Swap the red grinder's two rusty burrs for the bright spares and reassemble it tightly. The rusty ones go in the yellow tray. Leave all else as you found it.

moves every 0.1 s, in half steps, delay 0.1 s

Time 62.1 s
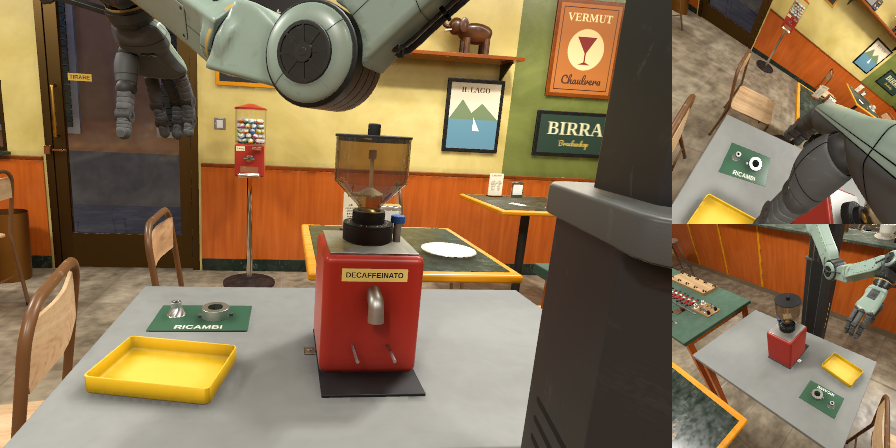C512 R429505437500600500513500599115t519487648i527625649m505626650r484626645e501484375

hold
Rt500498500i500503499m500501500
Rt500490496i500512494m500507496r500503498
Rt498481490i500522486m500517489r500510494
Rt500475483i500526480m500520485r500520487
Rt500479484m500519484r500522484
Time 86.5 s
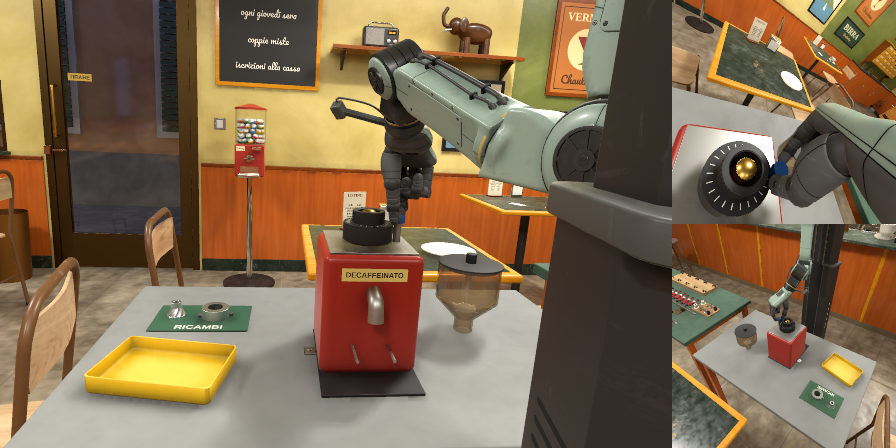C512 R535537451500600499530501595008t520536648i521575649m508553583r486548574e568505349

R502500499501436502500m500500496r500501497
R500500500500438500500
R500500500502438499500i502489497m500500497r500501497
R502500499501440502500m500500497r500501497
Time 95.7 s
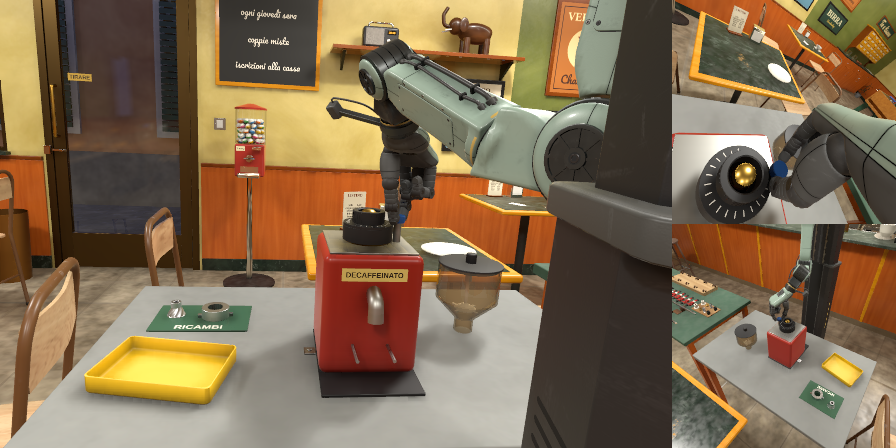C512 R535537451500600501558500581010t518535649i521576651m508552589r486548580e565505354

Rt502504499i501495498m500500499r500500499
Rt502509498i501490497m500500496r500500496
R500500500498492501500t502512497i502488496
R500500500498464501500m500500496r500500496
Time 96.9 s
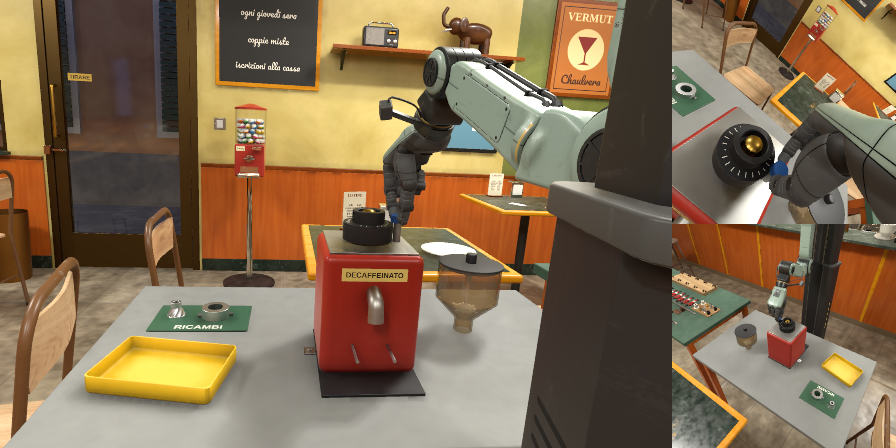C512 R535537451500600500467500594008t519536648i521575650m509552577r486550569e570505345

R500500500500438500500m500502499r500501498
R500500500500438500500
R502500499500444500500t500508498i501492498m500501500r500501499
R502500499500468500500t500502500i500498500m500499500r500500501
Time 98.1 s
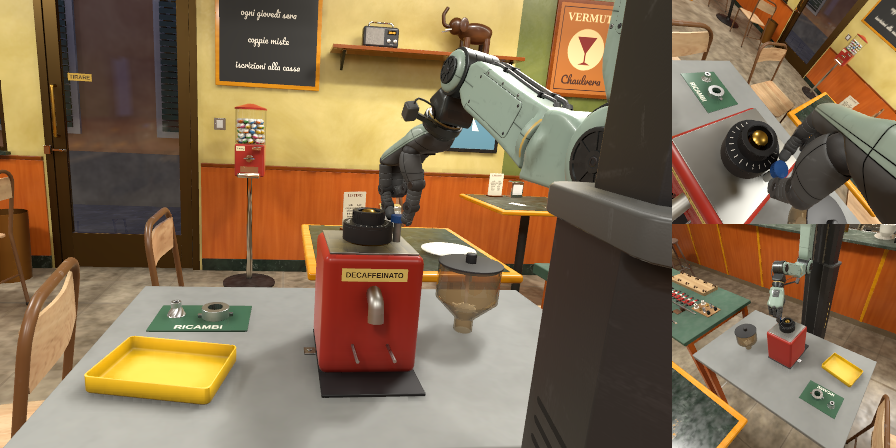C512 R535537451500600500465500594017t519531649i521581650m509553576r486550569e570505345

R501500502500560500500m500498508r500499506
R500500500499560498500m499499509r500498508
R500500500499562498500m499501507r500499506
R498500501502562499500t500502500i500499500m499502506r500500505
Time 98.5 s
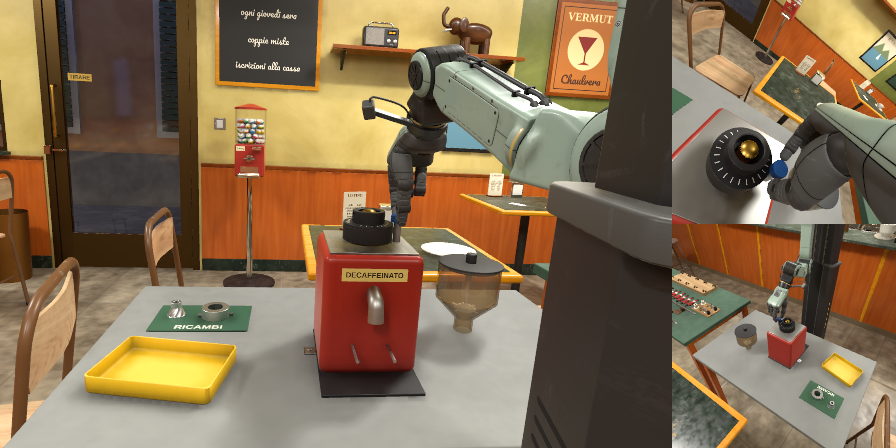C512 R535537451500600499505501600017t519531649i520582650m508551585r487548576e570505345

R498500501500566500500t500505500i500495500
R500500500499570498500i501492500
R500500500499558498500t500505500i501495500m500500501
R498500501500530500500t500501500i500495500
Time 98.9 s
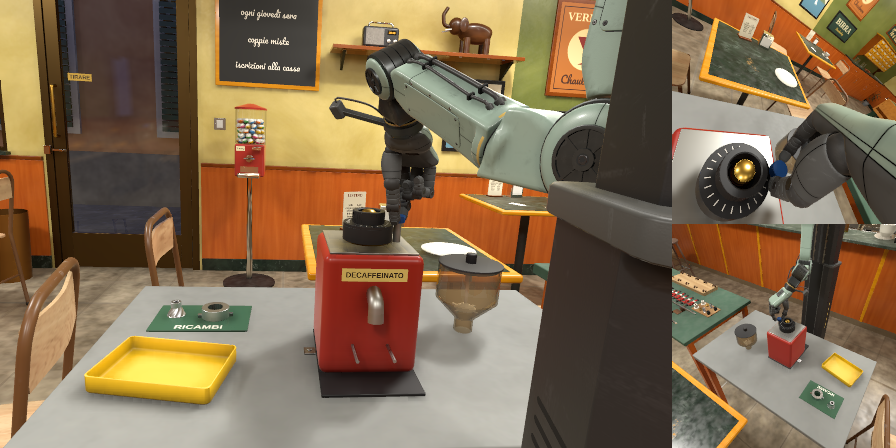C512 R535537451500600501556500583011t519535649i521576650m508553590r486549579e565505353

Rt501502499i500498499
Rt502506498i501493498m500500498r500500498
R500500500497486499500t503511497i502489497m500499496r500500496
R498500501498456501500t502512497i501488497
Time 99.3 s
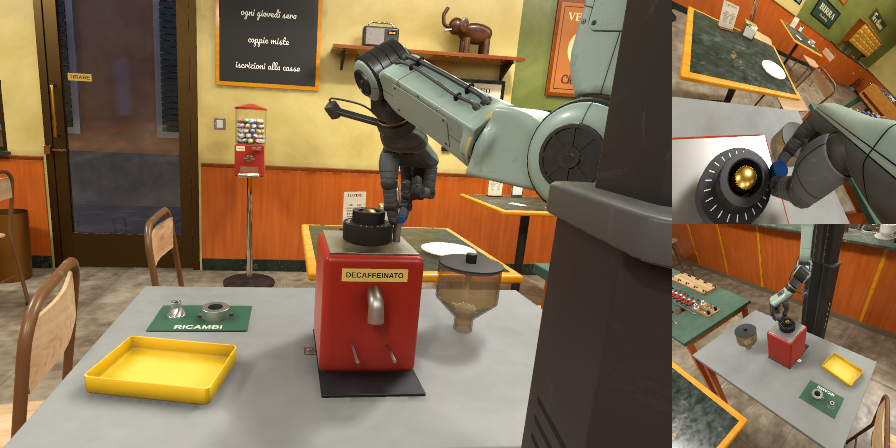C512 R535537451500600500556500583009t519536648i521575650m508552588r486549578e565505353

R500500500500434500500t502512497m500500496r500500497
R499500498500432500500i502489497m500500496r500500497
R499500498501436502500m500500496r500500497
R500500500501438502500m500500496r500500497
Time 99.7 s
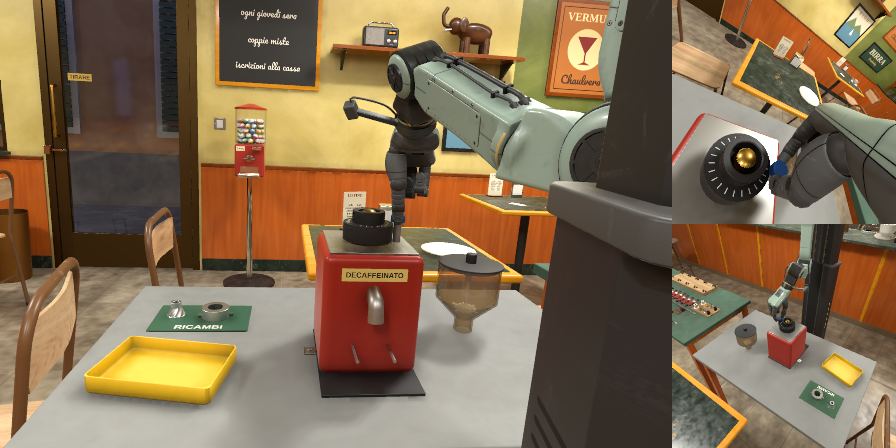C512 R535537451501600499515500599008t520536648i521575650m508552584r487549574e569505347

R500500500501438502500m500500496r500501497
R499500498501440502500
R499500498500440500500t500511497m500500496r500501497
R499500498500440500500
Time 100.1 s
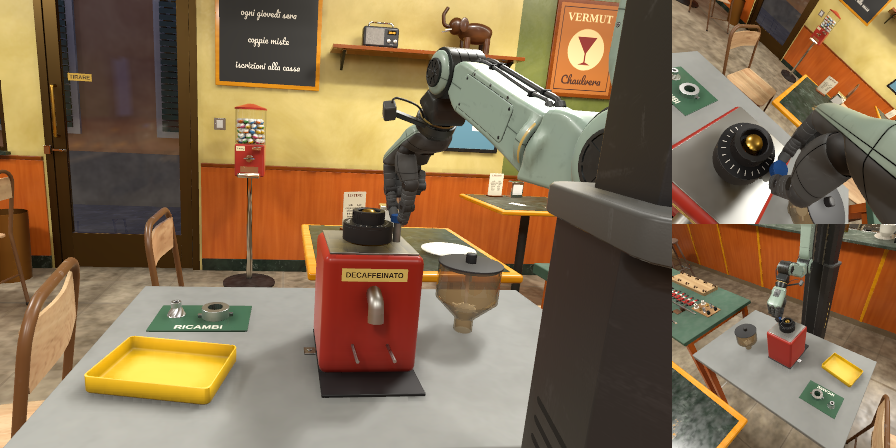C512 R535537451500600500464500593008t520537648i521575650m508552579r486550570e570505345

R499500498500438500500i502488496m500501497r500501497
R499500498500436500500
R500500500498452501500t501506499i501494499m500501500r500501500
R500500500498478501500t501500500i500500501m500499501r500499501
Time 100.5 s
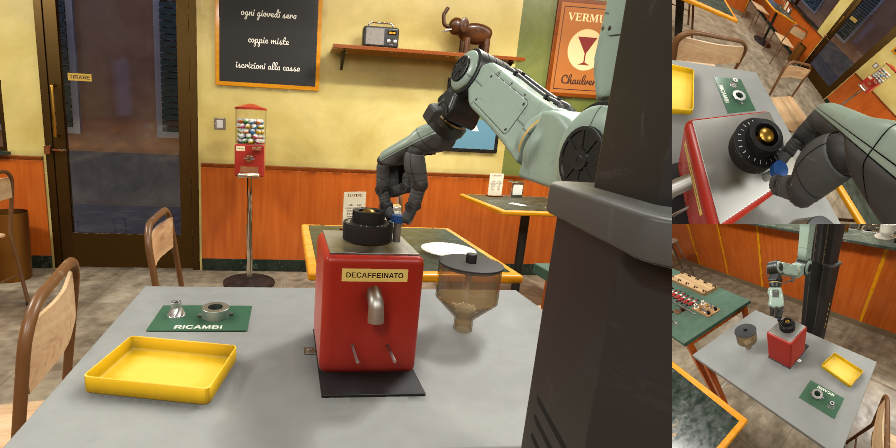C512 R535537451500600500428500569009t520536648i521575650m508553576r486551568e569505352

Rt500499500i500501500
Rr500499501
R500502500500516500500t500499500i500501500
R500502500500542500500t500499500i500501500
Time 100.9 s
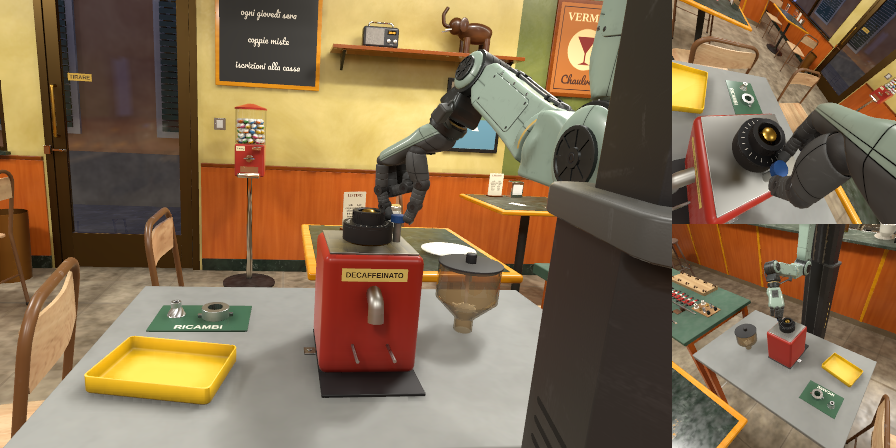C512 R535537451500600500430500571010t520535648i521576650m508552577r486550569e569505352

R501500497500558500500t500496500i499504500
R502500499499562498500i499505500
R501502502499564498500t500498500i499505500
R499500503502562499500m500500503r500499503
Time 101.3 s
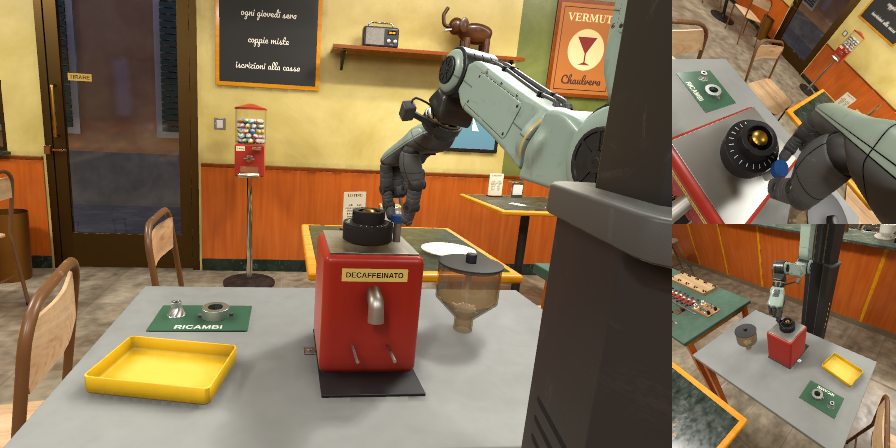C512 R535537451500600499468501595016t519531648i520581650m508552577r486550569e570505345

R498498501502560499500i500501500m500500507r500499506
R499498498502562499500t500499500m500500507r500499507
R500500500500562500500i500499500m500500506r500499506
R500500500500562500500t500502501i500496500m500501507r500500505
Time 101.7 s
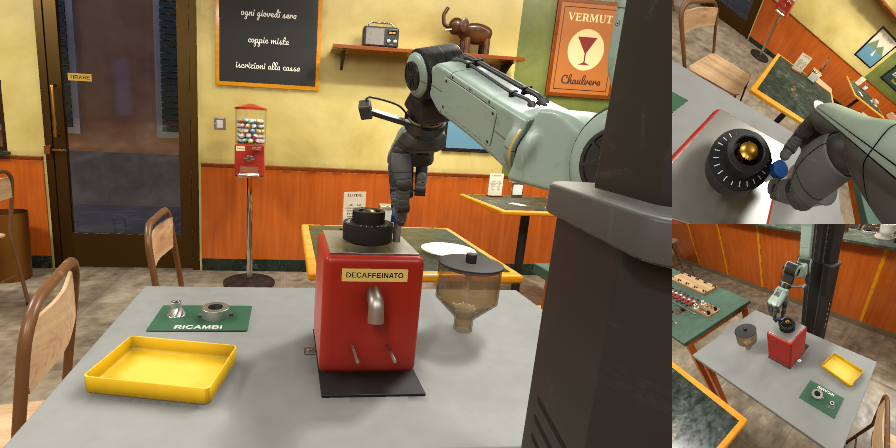C512 R535537451499600500515500599017t519531648i520583650m508552584r487548576e570505346

R498500501499566498500t500506501i500494500
R498500501499570498500t500509500i500494500
R498500501500552500500t500506500i501494500
Rt502503499i500498499
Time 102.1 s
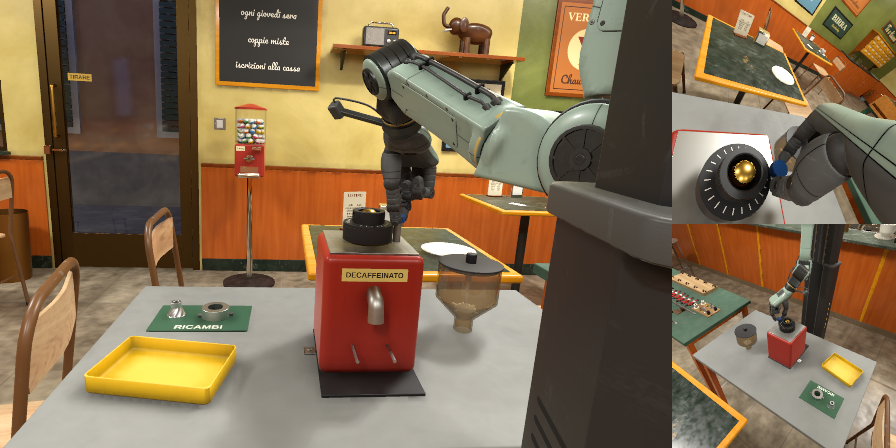C512 R535537451500600501558500582009t516536649i521577651m508553590r487549579e565505353

Rt505506498i501494498m500500498r500500499
R499500503t505511497i501490497m500499496r500500496
Rt506514497i502487497
R499500503498478501500t505513497i502488497m500500496r500500496
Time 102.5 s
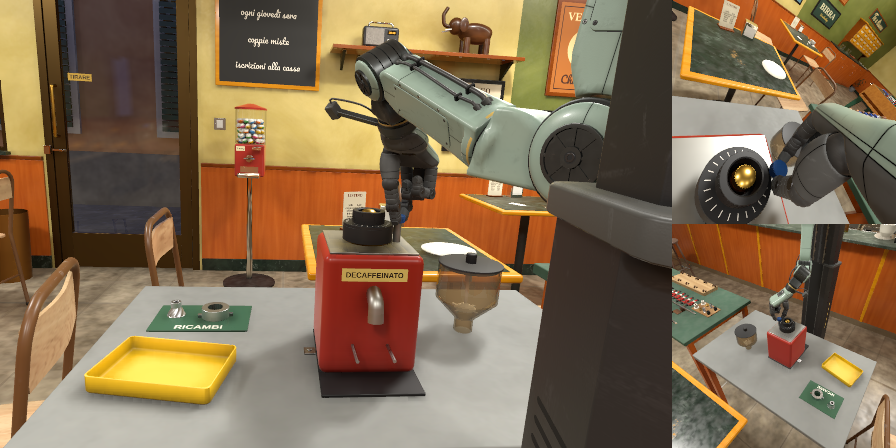C512 R535537451500600500559500581007t516537648i521575650m508552587r487549576e564505354

R498500501498448501500t505514497m500500496r500500497
R498500501500430500500m500500496r500500497
R498500501501430502500m500500496r500501497
R498500501501436502500
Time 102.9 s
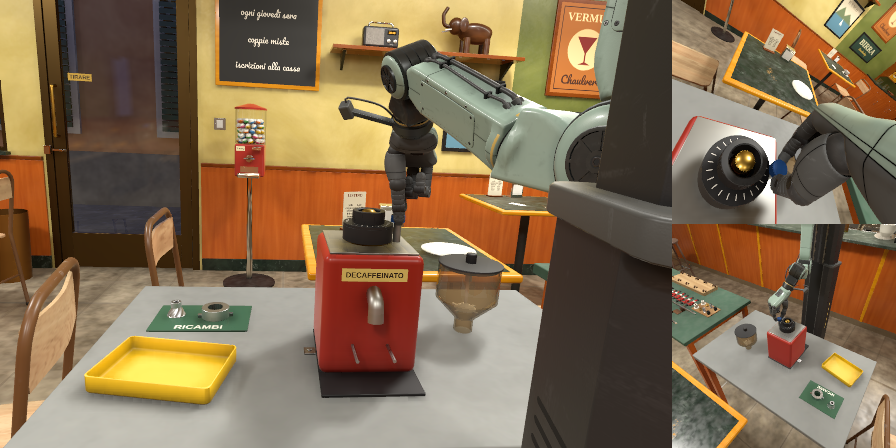C512 R535537451500600499517501599007t518537649i521575650m508552582r487549573e569505347

R496500501501440502500t503513496m500500496r500501497
R496500499501440502500
R497500499501440502500m500500497r500501497
R497500499500440500500m500501497
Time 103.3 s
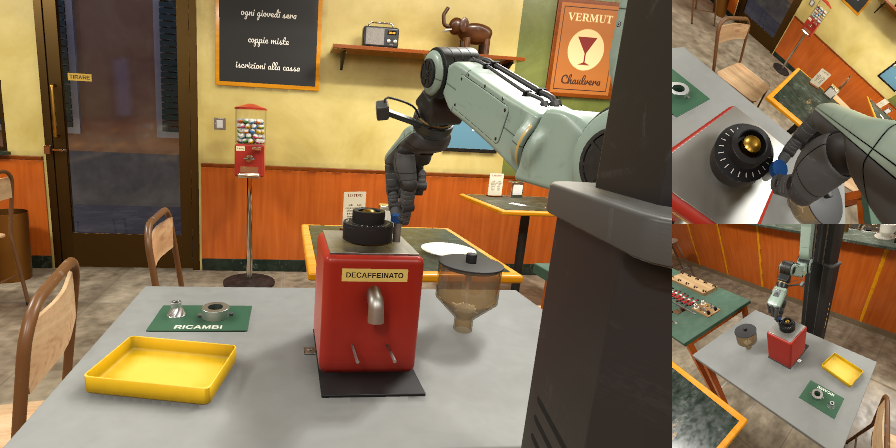C512 R535537451500600500471500596007t517538648i521575650m508553578r486550569e570505344

R497500499500440500500
R497500499500438500500r500501499
R497500499498438501500t502511497i501490497
R497500499498458501500t501505499i500496499
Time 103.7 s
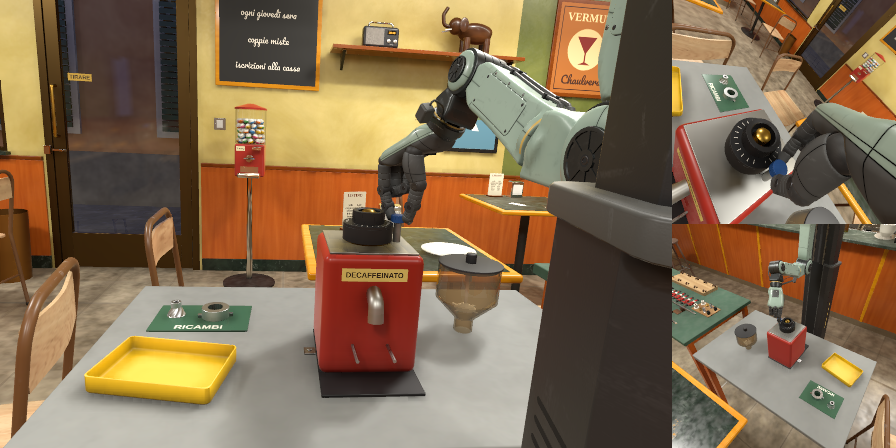C512 R535537452500600501432500573008t519537648i521575650m508554576r486551568e569505351

R497500497498484501500t499500500i500501500r500499501
Rt499500500
R499500496498502501500t500500499i500501500
R499500498500522500500t500499500i500501500
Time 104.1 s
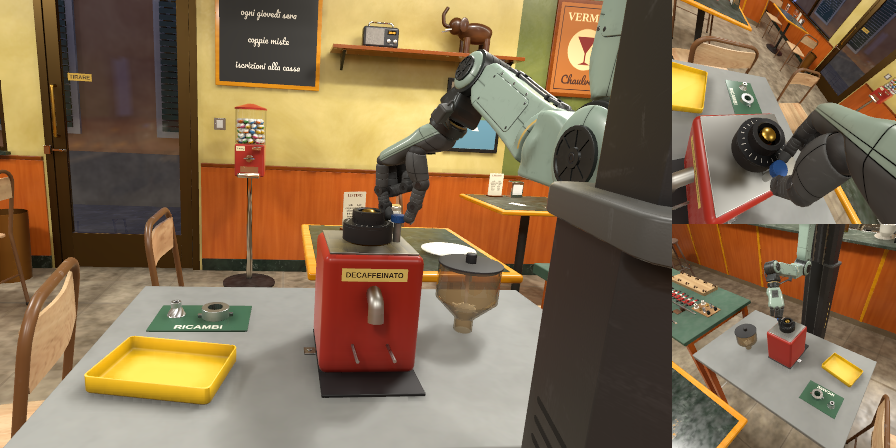C512 R535537451500600500427500568011t517536649i521577650m508554576r486551569e569505352

R500500500500548500500t501498500i500502500
R500500500500562500500t501495500i499506500m500500502r500499502
R500500500500564500500t502495500i499506500m500499506r500498506
R500500500499562498500t502497500i500504500m500500507r500499507
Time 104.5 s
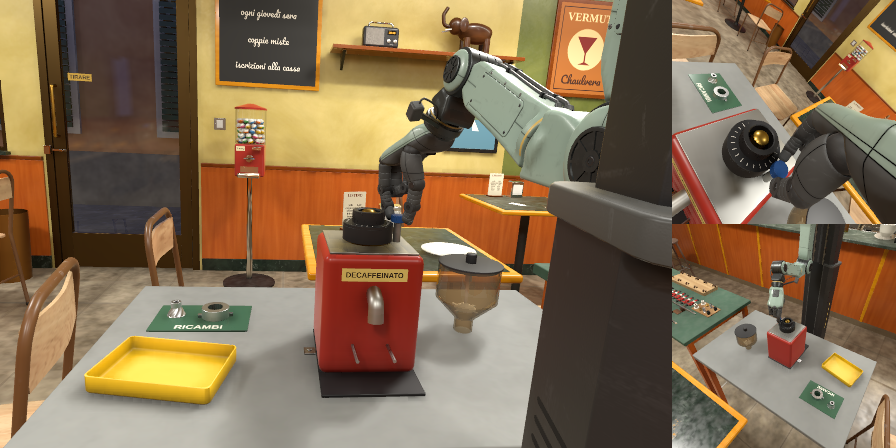C512 R535537451499600499460500592017t518531649i520582650m508553578r487549571e570505346

R500500500501562497500i500500499m500499505r500499507
R500500500502562499500i500499500m500498505r500500505
R500500500500560500500m500498505
R500500500500560500500i500501500m499501506r500500502
